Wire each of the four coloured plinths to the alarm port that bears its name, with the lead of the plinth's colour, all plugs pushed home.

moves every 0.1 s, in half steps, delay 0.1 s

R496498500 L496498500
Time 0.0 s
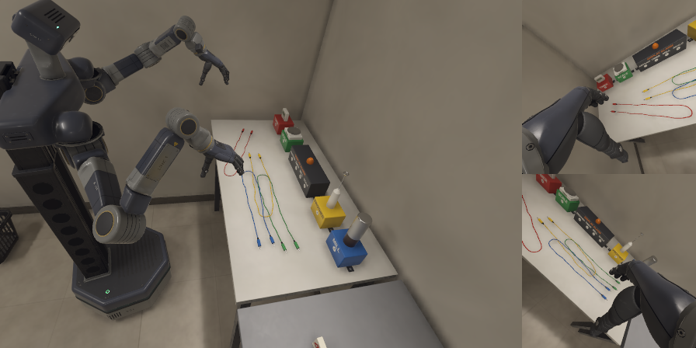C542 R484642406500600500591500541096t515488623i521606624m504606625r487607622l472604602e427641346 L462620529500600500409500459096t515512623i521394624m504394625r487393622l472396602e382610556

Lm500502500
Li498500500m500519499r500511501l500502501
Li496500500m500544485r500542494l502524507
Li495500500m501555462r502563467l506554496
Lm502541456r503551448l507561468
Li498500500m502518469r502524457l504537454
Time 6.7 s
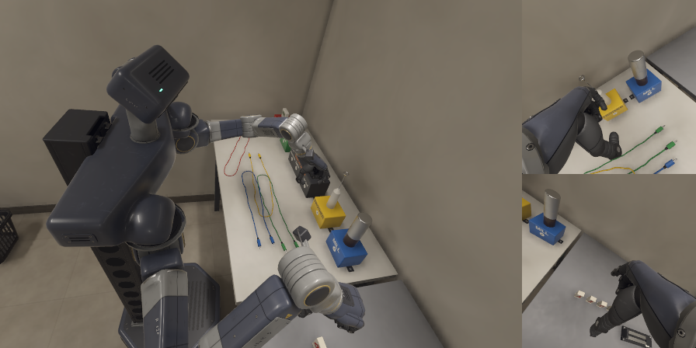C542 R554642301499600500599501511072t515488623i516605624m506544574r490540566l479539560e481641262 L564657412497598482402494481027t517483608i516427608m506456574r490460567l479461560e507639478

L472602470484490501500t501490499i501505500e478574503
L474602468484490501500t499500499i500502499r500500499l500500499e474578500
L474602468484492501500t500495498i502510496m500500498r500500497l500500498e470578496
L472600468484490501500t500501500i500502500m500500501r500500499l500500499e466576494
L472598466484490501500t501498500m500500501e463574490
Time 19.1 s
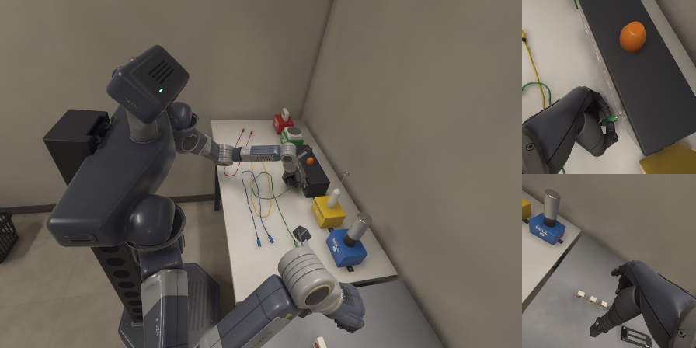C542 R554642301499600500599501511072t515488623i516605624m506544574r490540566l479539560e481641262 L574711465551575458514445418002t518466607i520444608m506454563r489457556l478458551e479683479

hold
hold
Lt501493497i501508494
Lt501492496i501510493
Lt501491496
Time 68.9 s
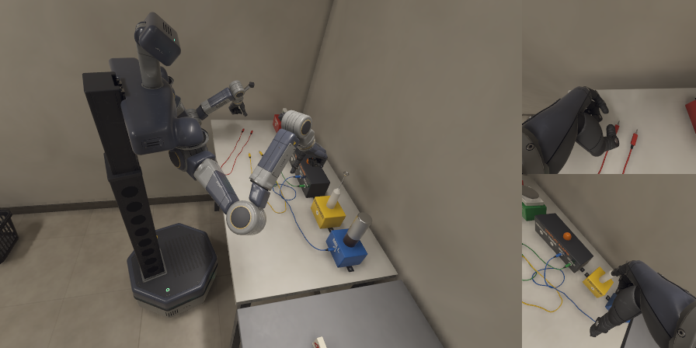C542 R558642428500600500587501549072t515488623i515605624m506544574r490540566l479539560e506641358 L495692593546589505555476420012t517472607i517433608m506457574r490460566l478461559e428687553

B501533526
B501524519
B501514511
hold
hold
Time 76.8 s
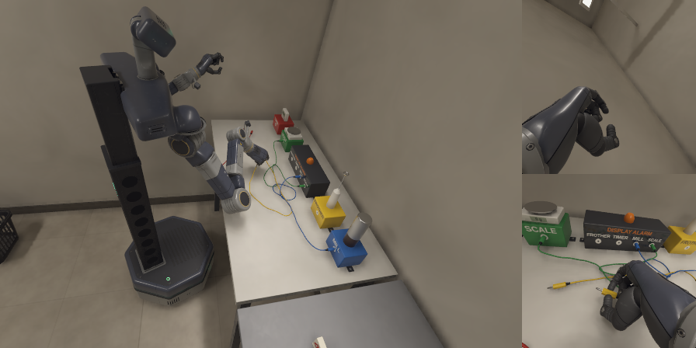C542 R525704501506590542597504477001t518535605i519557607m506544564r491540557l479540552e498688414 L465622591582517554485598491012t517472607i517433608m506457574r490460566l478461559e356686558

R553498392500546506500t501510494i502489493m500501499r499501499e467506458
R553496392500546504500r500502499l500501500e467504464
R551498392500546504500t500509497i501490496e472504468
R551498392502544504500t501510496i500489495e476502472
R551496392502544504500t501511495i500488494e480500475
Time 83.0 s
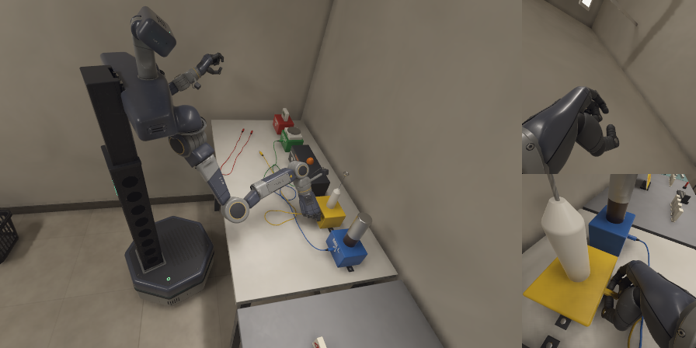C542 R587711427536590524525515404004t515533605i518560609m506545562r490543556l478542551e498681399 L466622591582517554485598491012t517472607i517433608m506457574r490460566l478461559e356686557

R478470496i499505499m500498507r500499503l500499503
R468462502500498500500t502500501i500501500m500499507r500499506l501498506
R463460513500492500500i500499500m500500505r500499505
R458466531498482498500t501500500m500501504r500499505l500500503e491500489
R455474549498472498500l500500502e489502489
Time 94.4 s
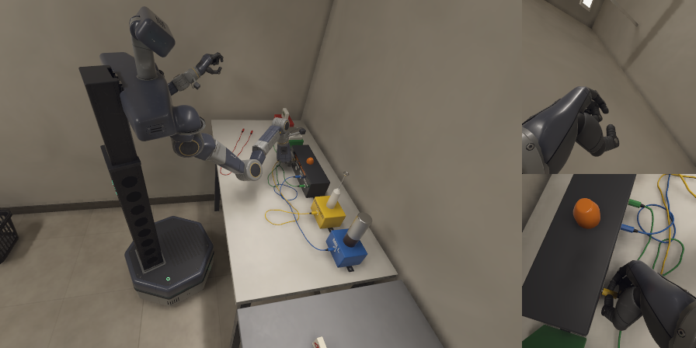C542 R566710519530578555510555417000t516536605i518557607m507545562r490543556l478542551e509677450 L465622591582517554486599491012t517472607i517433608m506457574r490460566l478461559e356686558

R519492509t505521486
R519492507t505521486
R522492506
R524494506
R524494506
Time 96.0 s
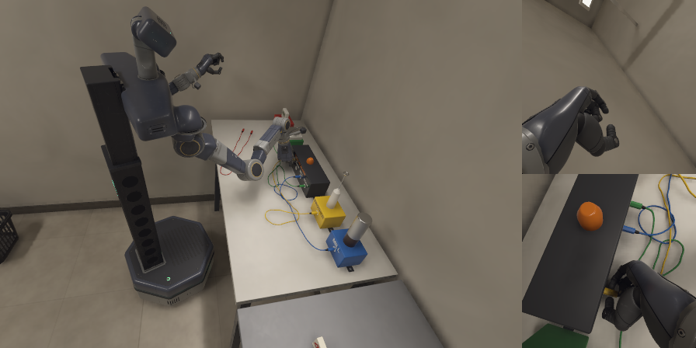C542 R567709519531577556511556418006t514533605i518563608m507545562r490543556l478542551e510676450 L466622591582517554485598491012t517472607i517433608m506457574r490460566l478461559e356686558

R462462505498496500500m500500506l500500503
R457468517494488498500t501499500i500499500m500500505r500500504l500500503
R454476531490478497500i500498500m500499504r500500502l500500502
R447482544488472497500r500500502e504482526
R442488554486466495500t501500500
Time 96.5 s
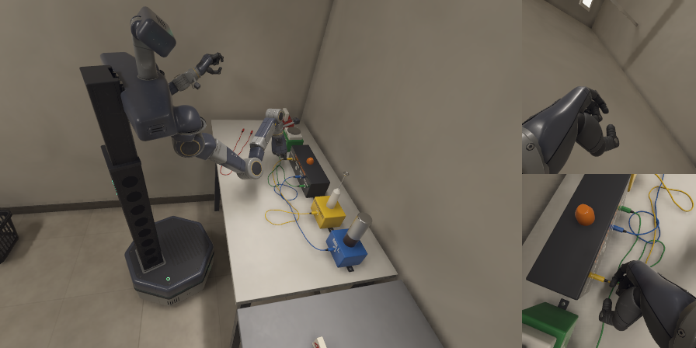C542 R556700522527579555519552417013t517528606i517567607m507544573r490541564l478540557e510675452 L465622591582517554485598491012t517472607i517433608m506457574r490460566l478461559e356686558

R434494565483460491500r500500501l501500501
R429498575483458489500r500500501
R427502581483456487500l501499501e488476557
R428506585483452487500e484474557
R428508585485452485500e478478560
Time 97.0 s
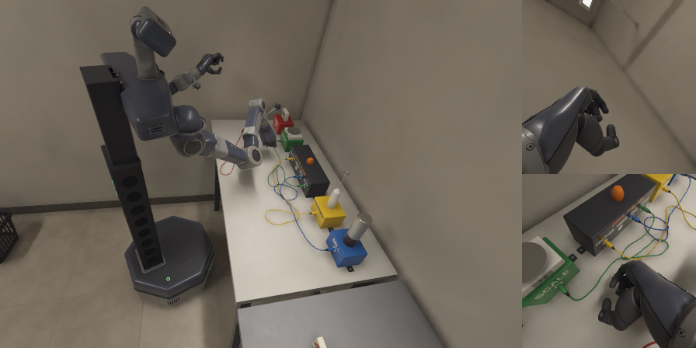C542 R537699541514586550554535424012t518528606i517566607m507543574r490540566l479540559e508670464 L465622591582517554485598491012t517472607i517433608m506457574r490460566l478461559e356686557

R426508585487452483500e472480558
R426508585489452481500e468480556
R426510585491452481500e464482555
R427514583493452480500e461486549
R431516579495454480500e459488543
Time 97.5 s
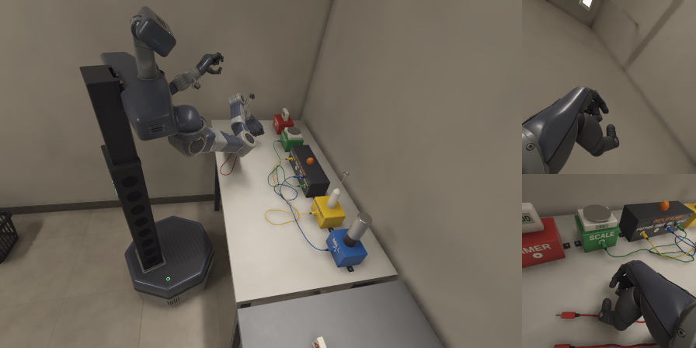C542 R518702563508590543585516450012t518528606i517566607m507543574r490540566l479539559e499664480 L465622591582517554485598491012t517472607i517433608m506457574r490460566l478461559e356686558

R440520566497462482500e460492537
R451522551499472488500e466496528
R466522536502484494500
R479522521
R491514509
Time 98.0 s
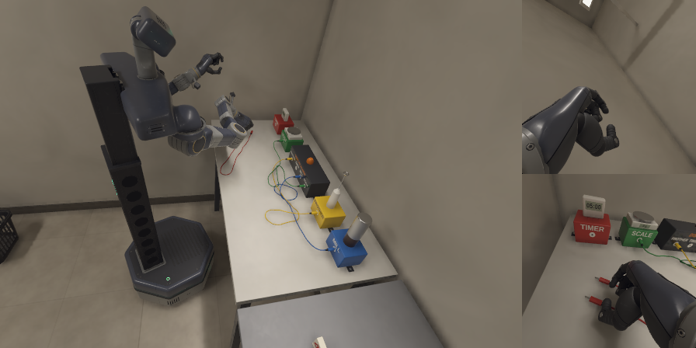C542 R501708583507591541599500483012t518528606i517566607m507543574r490540566l479539559e489662490 L465622591582517554485598491012t517472607i517433608m506457574r490460566l478461559e356686558

hold
R500498496
hold
hold
R500498496500500498500
R502506500
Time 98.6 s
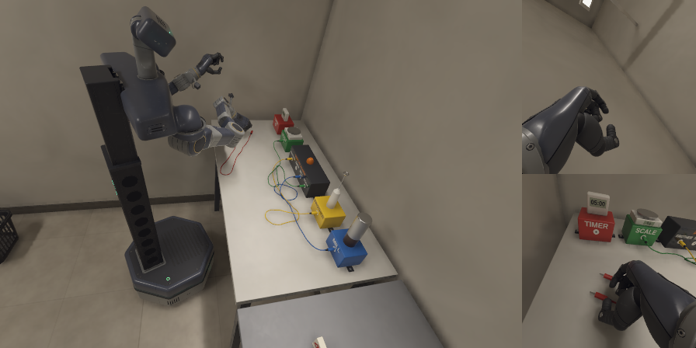C542 R499710585507591542599500483012t518528606i517566607m507543574r490540566l479539559e487663491 L465622591582517554485598491012t517472607i517433608m506457574r490460566l478461559e356686558

R503520508500502500500
R505528510500504500500
R503530510
R502528506500502500500
R500522500
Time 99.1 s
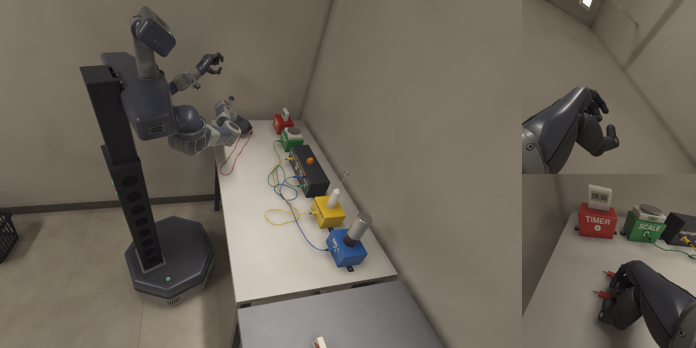C542 R501716587508591541598500481012t518528606i517566607m507543574r490540566l479539559e482663493 L465622591582517554485598491012t517472607i517433608m506457574r490460566l478461559e356686558

R500514496
R500506496
Rt500500501
hold
Rt499500501i500500501
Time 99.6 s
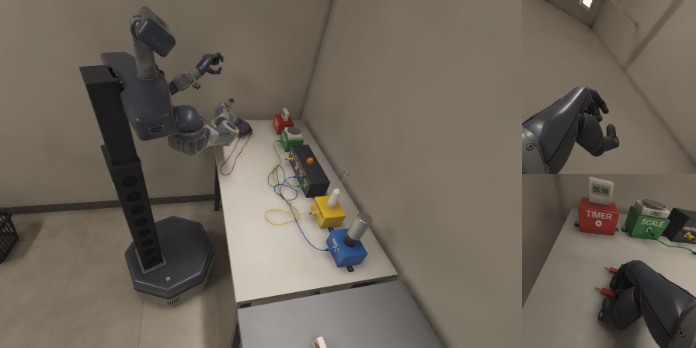C542 R501719587508591542598500481012t518528606i517566607m507543574r490540566l479539559e481663494 L465622591582517554485598491012t517472607i517433608m506457574r490460566l478461559e356686558

Rt500505501i501496501
R502502498
R502504500i501495500
Ri500495500
R500502498t499501500i500495500
R500502500t499501500i500495500
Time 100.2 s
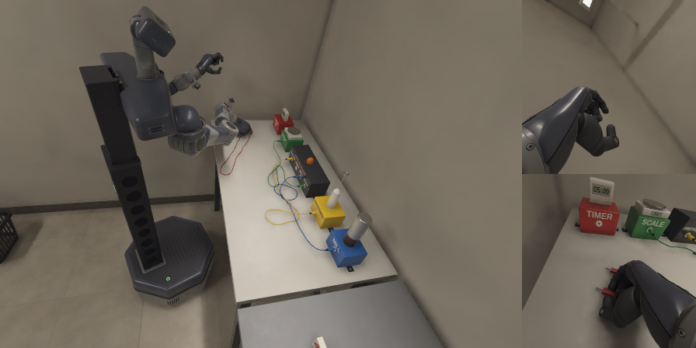C542 R501719588508591542598500481004t518533606i518561608m507543574r490540566l479539559e480663494 L465622591582517554485598491012t517472607i517433608m506457574r490460566l478461559e356686558

Rt499499500i500499500
Rt501503498i501496498m500500499r500500499l500500499
R500502500t501509496i502492495m500500497r500500497l500500497
Rt501513494i502488493
R498492498m500500497r500500497l501501497
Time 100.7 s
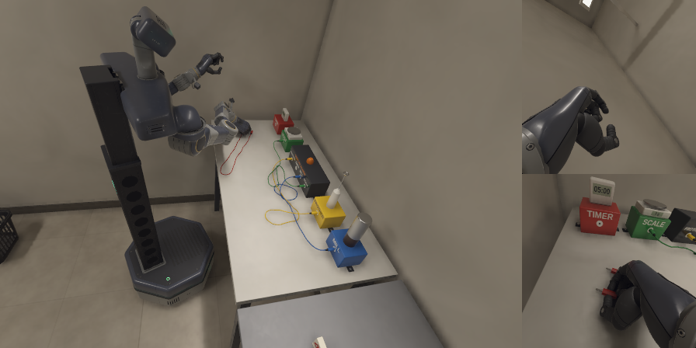C542 R501719588508591541598500481001t518534605i519557607m507544572r490540564l479539558e479663495 L465622591582517554485598491012t517472607i517433608m506457574r490460566l478461559e356686558

R498478494t501513494i502488494m500500497r500500497l501501498
R501462490502502500500t501509496i502491496m500500497l501501498
R507452481502506502500t501505498i500495498m500500497r500500497l500500498
R514452465500512504500m500500497l500500498
R523460448500520506500m500500497r500501497l500500498e541496477
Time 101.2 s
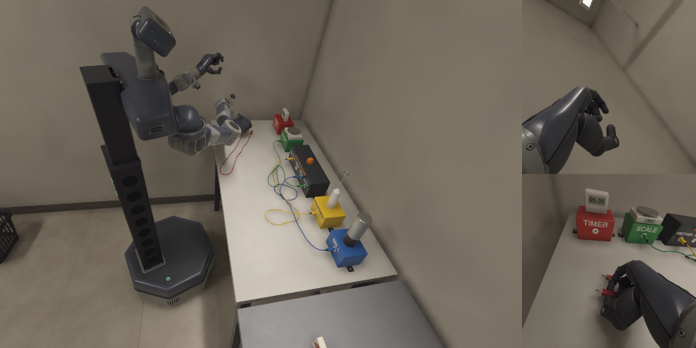C542 R502711586509590542597501478001t517534606i519557608m507544568r490540560l479540554e483662494 L465622591582517554485598491012t517472607i517433608m506457574r490460566l478461559e356686558

R535470429503528508500t501507496i501493496m500500497r500501497l500501498e548504467
R544476411503534512500t501509496i501492496m500500497e553514452
R551484396505536514500t501510495i502491495m500501498r500501498l500501499e552528440
R555490390505538512500t501511494i502489494l500501499e548530435
R557494388507540512500t502512493i503488493r500501499e541530431
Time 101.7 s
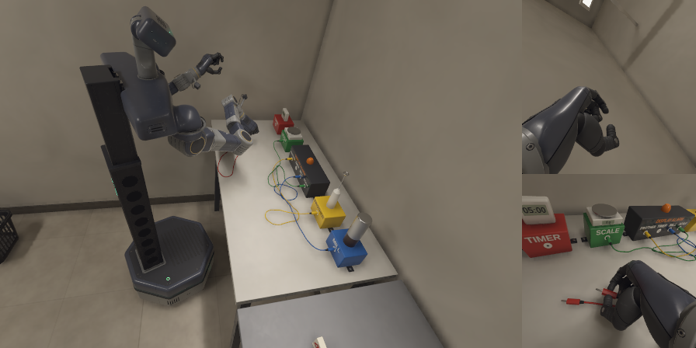C542 R514704563512590542586511451001t518535606i519556608m507544563r490541557l478541552e497665482 L465622591582517554485598491012t517472607i517433608m506457574r490460566l478461559e356686558

R557496388507542512500t502513493r499502499e535530429
R557498388507542512500e527532428
R557498388509540511500e521532424
R557496388511540509500e515532425
R555496388511540509500e509530425
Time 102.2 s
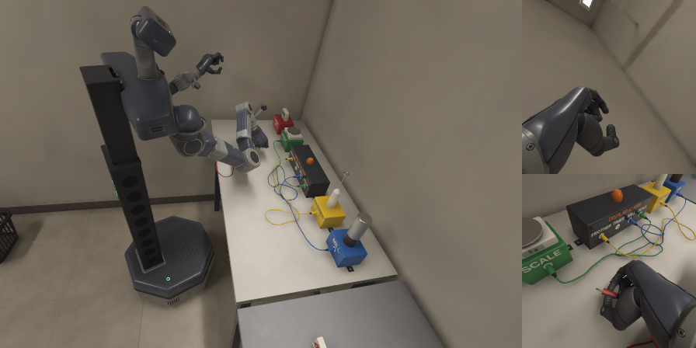C542 R528703536518589543563523426001t518535606i519556607m507545563r489543556l478542551e506674461 L465622591582517554485598491012t517472607i517433608m506457574r490460566l478461559e356686557

R557498390511540507500e505526427
R559502392511540507500t501511495i502490494m500501499e503520430
R557506400510538505500t501509495i502491495e502514434
R556508414510534503500t501505497i501495497e498512446
R552514434508528503500t501505498e495510462
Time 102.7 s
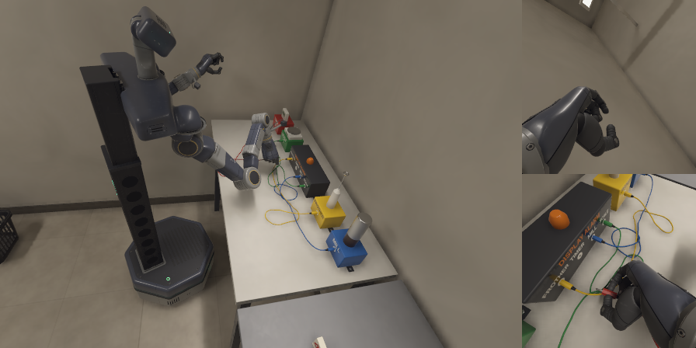C542 R546703505529585544527537411002t518535606i519556608m507545562r489543556l478542551e508681441 L465622591582517554485598491012t517472607i517433608m506457574r490460566l478461559e356686558

R547520457506520502500
R543526477504510500500
R536526494500504500500
R524520500
hold
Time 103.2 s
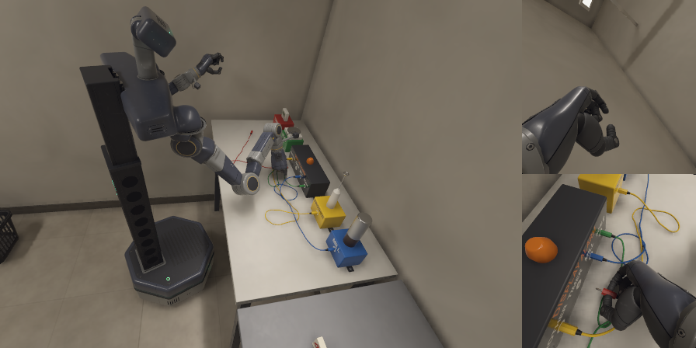C542 R559710497533584543514540410002t518534606i519557608m507546562r489543556l478542551e507683435 L465622591582517554485598491012t517472607i517433608m506457574r490460566l478461559e356686558

hold
hold
hold
R512500503502496500500
R526502506502492498500
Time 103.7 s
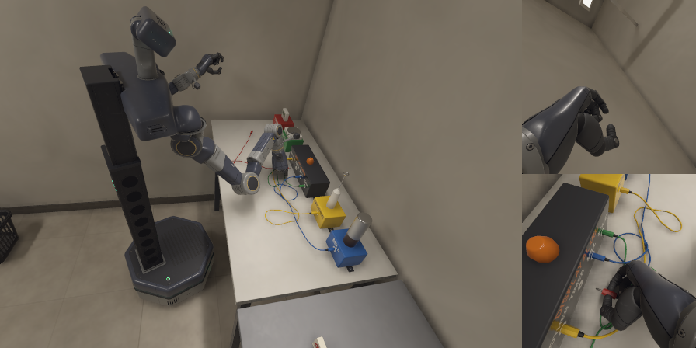C542 R559710497534584543515540410002t518534606i519557608m507546562r489543556l478542551e507683435 L465622591582517554485598491012t517472607i517433608m506457574r490460566l478461559e356686558

R528502504500494498500
R522500502
R514498503
R508498501
R506498500
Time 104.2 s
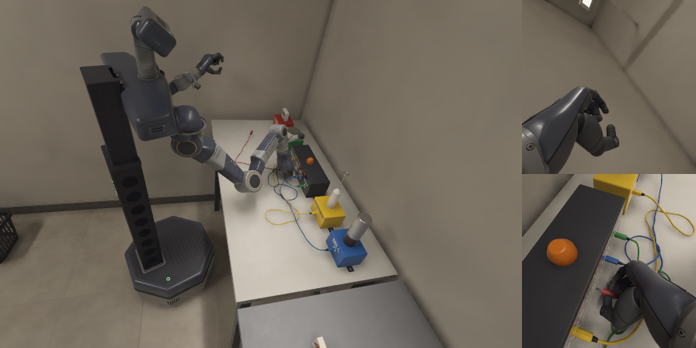C542 R566711499533584544518540410002t518534606i519557608m507546562r489543556l478542551e509681436 L466622591582517554485598491012t517472607i517433608m506457574r490460566l478461559e356686558

R506498500
hold
R502498498
hold
hold
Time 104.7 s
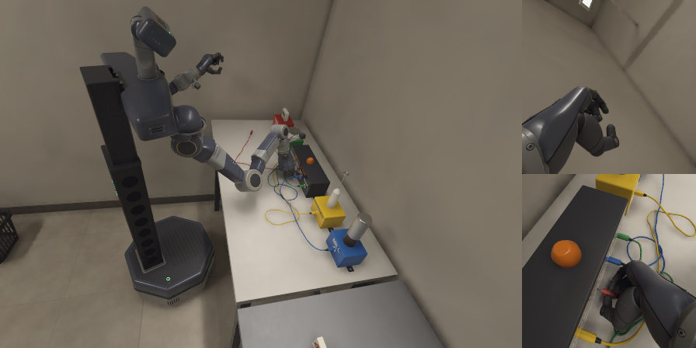C542 R567711499533583544518540410002t518534606i519557608m507546562r489543556l478542551e509680437 L465622591582517554485598491012t517472607i517433608m506457574r490460566l478461559e356686558

R504500500t500507497i501493497m500500501
R506500500t501510495i502490495
R508498501i502490494
R510496503t502513493i503487492
R512496503t502515492i503486491
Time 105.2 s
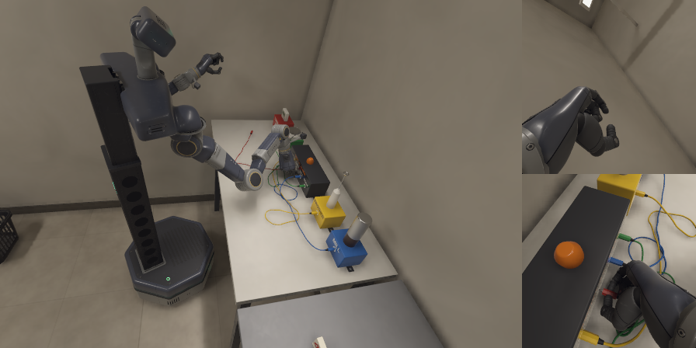C542 R568711499533584544518540410002t518535606i519556608m507546563r489543556l478542551e510679437 L465622591582517554485598491012t517472607i517433608m506457574r490460566l478461559e356686558

R512496505t503518490i504484489e510486505
R515494509t503519488i504481487
R517492509t504521487i505479485
R515492509t504522486i505478484
R515492511
